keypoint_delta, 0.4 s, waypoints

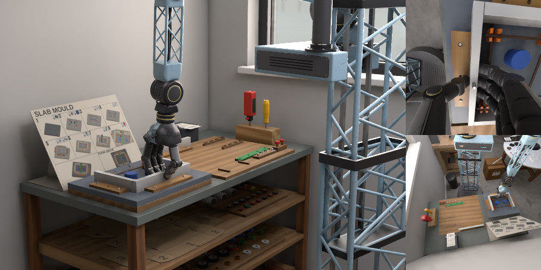R -136 606 2048, -7 100 4, -79 -8 61, 10, tips 0 -18 174, 30 16 177, 0 16 177, -30 15 178. Base. Camera 1543, 0 23 97, 100 1 0

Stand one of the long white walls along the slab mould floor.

R501501500503501497496500502t500499500i500501500m500501500r500501500 B500500500
